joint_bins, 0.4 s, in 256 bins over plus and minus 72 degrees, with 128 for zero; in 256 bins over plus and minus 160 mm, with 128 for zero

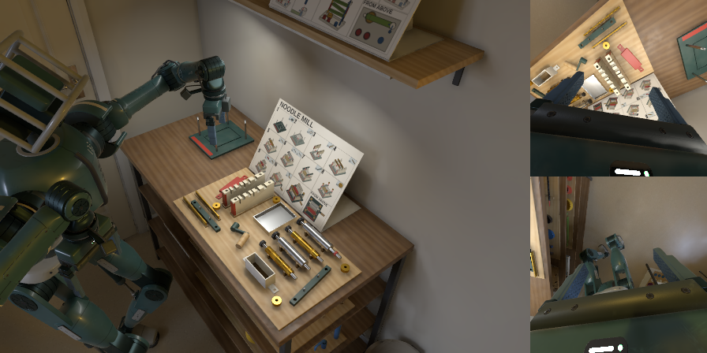R joints 129 70 -90 128 -55 109 -100, 281 -266 1114, -1 0 -100, -26 -97 0, 110. L joints 104 59 -74 103 -75 115 -132, 413 298 1107, 1 0 -100, 0 100 0, 110. Torso joints 358. Base. Camera 719 -757 1854, -11 75 -65, 99 14 0

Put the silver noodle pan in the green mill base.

128 128 128 128 128 128 128 255 131 125 115 125 126 119 133 239 129 128 128 128
